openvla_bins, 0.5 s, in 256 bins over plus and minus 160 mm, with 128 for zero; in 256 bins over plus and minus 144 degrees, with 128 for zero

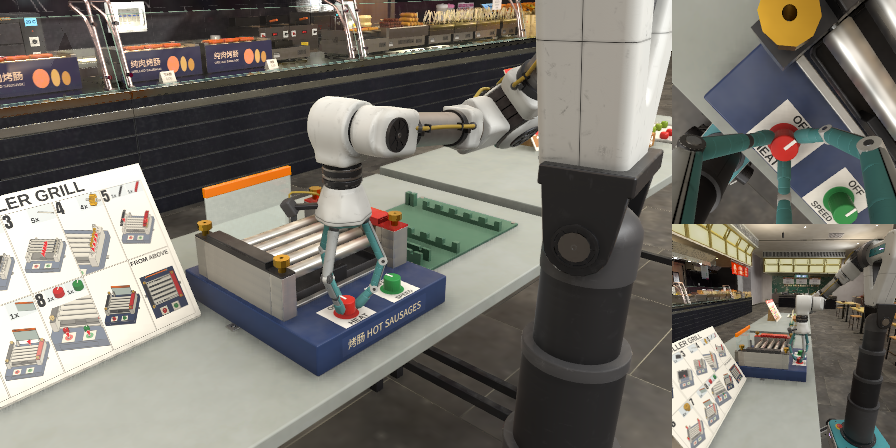R 16 127 952, 3 92 38, 44 -36 83, 24, tips 0 -18 198, 16 9 198, -16 10 198. Base. Camera 1326, -2 -93 -37

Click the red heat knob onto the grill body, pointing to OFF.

128 134 130 128 128 128 13 128 128 128 128 128 128 128 128 128 128 128 128
